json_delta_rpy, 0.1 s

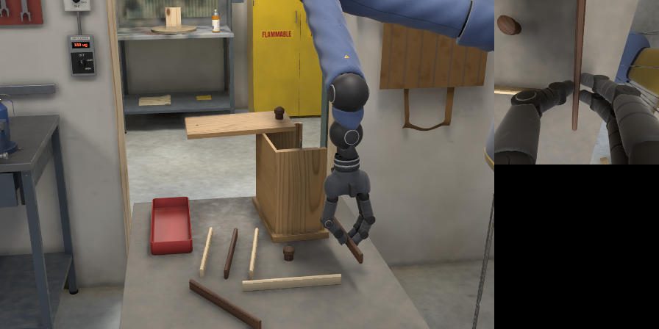R 538 84 98, -6 -1 -100, -97 -25 6, 5, tips 0 -14 176, 15 13 178, -15 13 178. Base. Camera 668 1509 797, 8 -94 -34, -100 -8 -1

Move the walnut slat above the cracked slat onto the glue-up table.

{"arm": {"position": {"x": -0.5, "y": -0.2, "z": -18.4}, "grip": 0.00}}
